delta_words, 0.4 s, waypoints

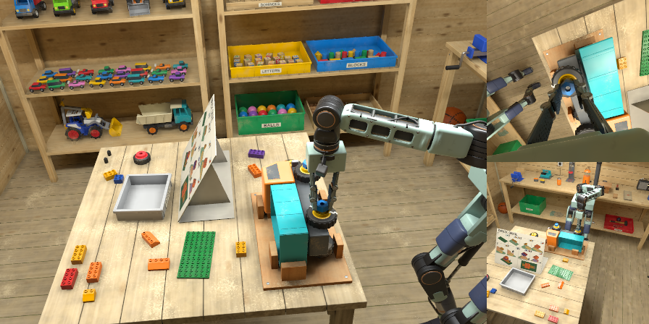R 181 807 943, 0 100 0, -100 0 0, 29. Base. Camera 1015, -3 57 82, 100 5 0

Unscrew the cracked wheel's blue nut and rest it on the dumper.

R right 0 ccw 49 close 29
